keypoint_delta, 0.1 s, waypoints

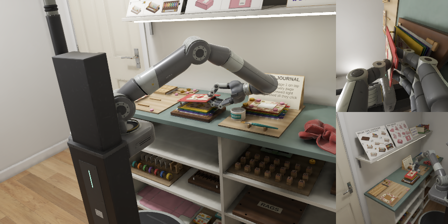R 174 517 1438, -86 27 42, 23 96 -14, 0, tips 0 -13 175, 30 10 178, 0 9 178, -30 9 177. Base. Camera 1435, -4 37 93, 99 11 0

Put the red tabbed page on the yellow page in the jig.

R500514500499499500499499501t500530482i500483492m500481491r500484493 B500500499
